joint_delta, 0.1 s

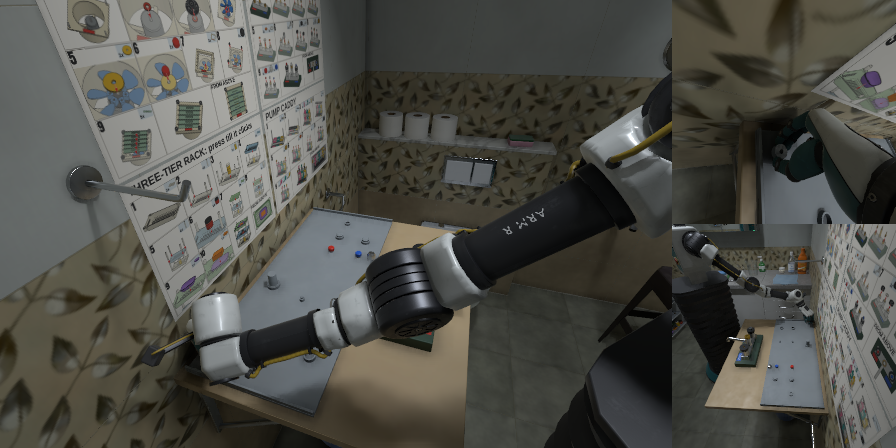R joints 35 26 31 -15 -52 71, 487 -596 23, 0 0 -100, 25 -97 0, 17, tips 14 30 124, 24 62 126, 6 62 125, -10 40 63, -21 39 57. Torso joints 412. Base. Camera 417 -72 638, -34 -77 -55, -91 42 -3

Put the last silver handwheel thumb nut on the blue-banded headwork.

R472506564518462491485t501512497i499493498m500495498r500500498l501501498 B500500500
